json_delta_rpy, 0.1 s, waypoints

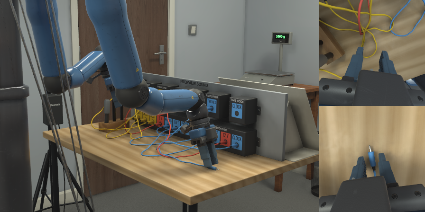R 515 -172 25, 8 -33 -94, -97 -25 1, 28. L 465 378 152, 23 -13 -96, -48 -88 0, 34. Base. Camera -463 -1266 500, 56 81 -19, 82 -57 0

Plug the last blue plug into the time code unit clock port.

{"right": {"position": {"x": 0.1, "y": 0.3, "z": -9.5}, "rotation": {"roll": -0.1, "pitch": -0.3, "yaw": 0.7}}, "left": {"position": {"x": 0.0, "y": 0.1, "z": -0.1}, "rotation": {"roll": -0.3, "pitch": -0.1, "yaw": 0.1}}, "base": {"forward": -0.1, "left": -0.1, "turn_left": 0.0}}
